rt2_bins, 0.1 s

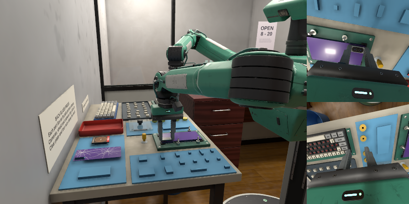R 459 -236 117, 0 0 -100, -2 100 0, 36. L 552 23 38, 0 0 -100, 100 2 0, 34. Base. Camera 692 735 377, -12 -95 -27, -99 13 -1

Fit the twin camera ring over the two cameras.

0 128 128 128 128 128 128 171 128 128 127 128 128 128 180 128 128 128
